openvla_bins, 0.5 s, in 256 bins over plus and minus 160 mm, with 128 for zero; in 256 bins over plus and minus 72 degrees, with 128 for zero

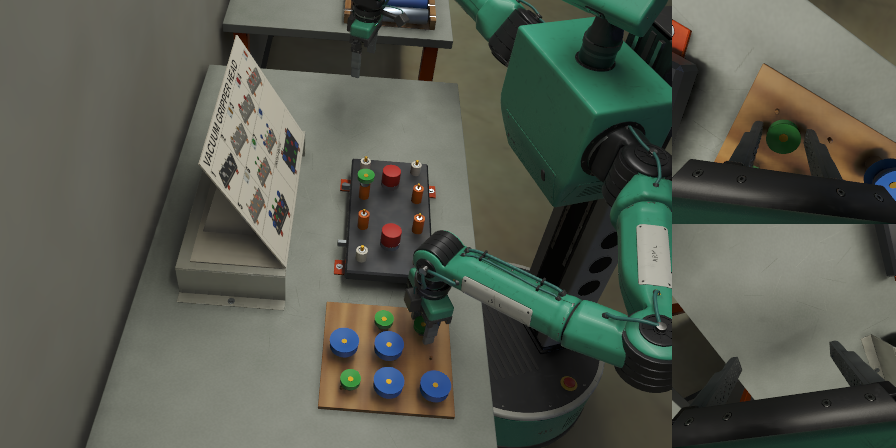R 69 -411 1758, -5 69 72, -36 66 -66, 110. L 171 201 1385, -5 70 72, 29 70 -66, 51. Base. Camera 1151, 5 -69 -72

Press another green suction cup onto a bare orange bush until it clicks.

128 128 128 128 128 128 255 128 128 128 128 128 128 66 128 128 128
